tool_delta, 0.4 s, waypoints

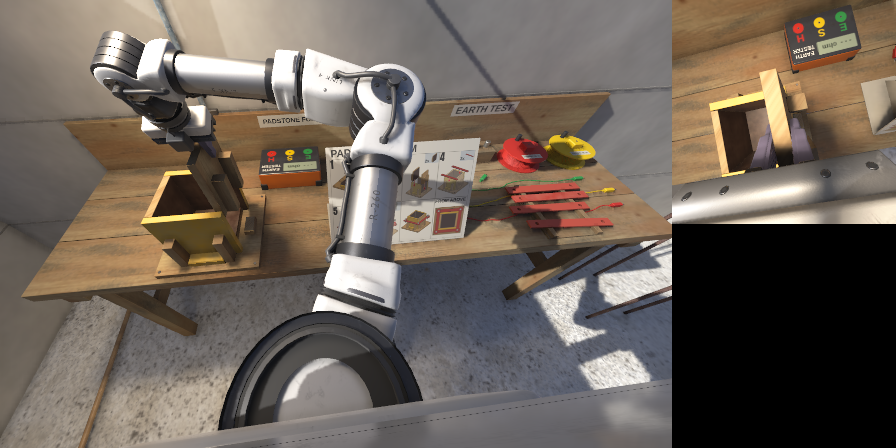R -299 344 466, -4 92 40, 99 0 11, 18. Base. Camera 647, 0 80 60, 100 0 0

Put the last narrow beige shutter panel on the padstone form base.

R464501579500500500482 B500500500
